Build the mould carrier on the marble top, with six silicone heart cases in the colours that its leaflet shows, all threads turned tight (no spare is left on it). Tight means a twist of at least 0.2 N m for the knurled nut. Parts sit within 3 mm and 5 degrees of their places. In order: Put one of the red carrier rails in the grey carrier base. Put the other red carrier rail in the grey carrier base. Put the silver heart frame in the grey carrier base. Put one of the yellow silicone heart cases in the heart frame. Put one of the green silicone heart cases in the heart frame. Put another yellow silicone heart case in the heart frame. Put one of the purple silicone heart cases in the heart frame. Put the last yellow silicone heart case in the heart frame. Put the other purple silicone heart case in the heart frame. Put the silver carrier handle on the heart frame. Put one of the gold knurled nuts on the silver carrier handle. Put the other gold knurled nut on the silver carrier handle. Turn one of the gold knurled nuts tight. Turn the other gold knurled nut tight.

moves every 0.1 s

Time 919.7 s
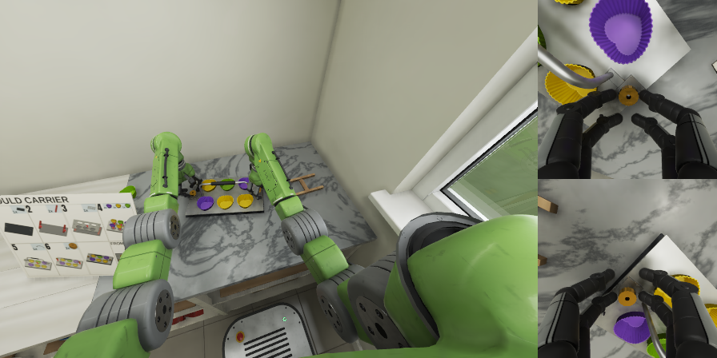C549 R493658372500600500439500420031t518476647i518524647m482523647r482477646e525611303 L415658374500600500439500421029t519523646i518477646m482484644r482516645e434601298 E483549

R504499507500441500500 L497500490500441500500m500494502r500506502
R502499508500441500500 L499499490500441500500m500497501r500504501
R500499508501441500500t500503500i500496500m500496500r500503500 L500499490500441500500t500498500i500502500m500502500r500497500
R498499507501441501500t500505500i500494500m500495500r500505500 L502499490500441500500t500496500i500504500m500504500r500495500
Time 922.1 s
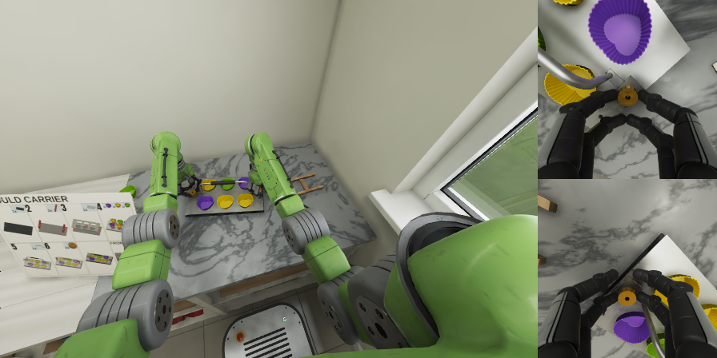C549 R493658373500600500439500420024t518479646i518519646m482521646r482479646e525609303 L415657374500600500439500421024t519520646i518480646m482491643r482506642e433600298 E483549

R504499507500441500500i500505501m500503500r500497500 L497499490500441500500t500502499i500498500m500498500r500502500
R502499508500441500500r500499500 L499499490500440500500r500502500
R501499508500441500500t500502500i500497500m500497500r500503500 L501500489500440500500t500503501i500501501m500495504r500508505
R499499507501441501500t500508500i500495500m500496500r500509500 L502499490500441500500i500503501r500507505
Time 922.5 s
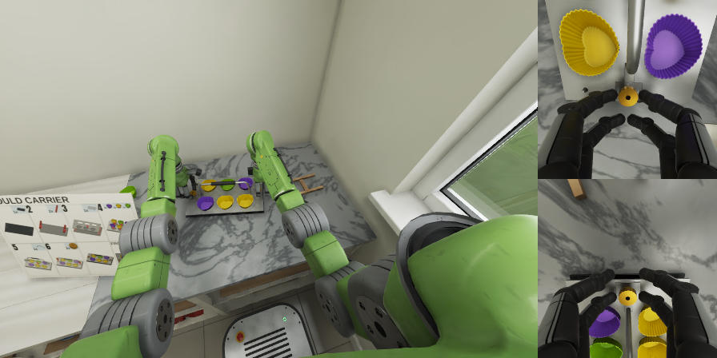C549 R494658376500600499518499402031t518476646i518523647m482523646r482477646e524605306 L414658370500600500518500402027t519522645i518479646m482489643r482509643e433600295 E483549

R497499506501440501500t500509500i500495500m500496500r500504500 L504500490499441500500t500503501
R495499506501440500500t500504500i500495500m500496500r500504500 L506499492499441500500i500505500m500499501
R494499504501446500500t500503500i500495500m500496500r500499500 L507499493500446500500t500493498i500511496m500509497r500491496
R496499502500467500500t500499500i500498500m500501500r500501500 L505499495500466500500t500478492i500530485m500527486r500472485
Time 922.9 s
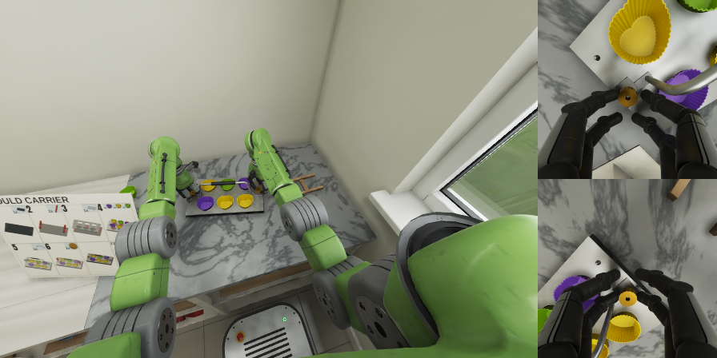C549 R492658379500600499584500446018t518484646i518517647m482520647r482480647e523601308 L416658367500600500584500445026t519523646i518482647m482487646r482513646e435598292 E483549

R499499500500487501500t500509497i500487495m500486495r500515495 L502500496500487500500t500468484i500544471m500540472r500459471
Rt500520491i500473486m500470486r500531486 L501499498t500470483i500546467m500536472r500464472
R502499498501506500500t500528484i500462475m500457474r500542474e500499502 L501498499500506500500t499469483i500547467m500537472r500464472e499504503
R504498496501526500500t500519488i500474482m500460476r500540475 L498498501500526500500r500464473
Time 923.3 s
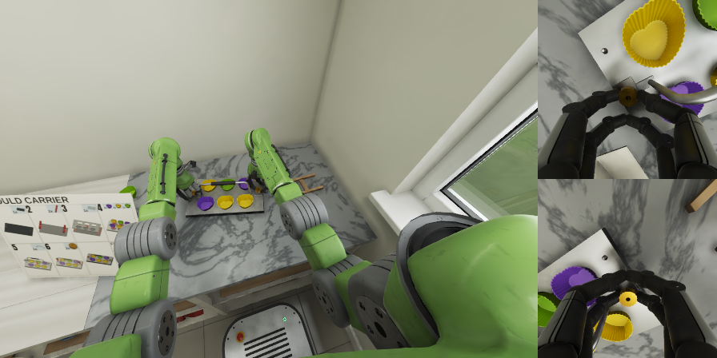C549 R492658379500600499589500454000t518494642i518504641m482518646r482483646e523600308 L416658367500600500589500454018t519518644i518484646m482495642r482504642e435598291 E483549

R506498494500547500500t500511493i500484490m500468483r500532483 L496498503500547500500
R506498492500557500500t500504497i500493496m500477490r500523490 L495498505500558500500
R505498490499559500500t500497500i500502501m500486495r500513495 L496498506500560500500
R503498490499559500500t500491503i500512505m500497499r500503499 L498498506500560500500
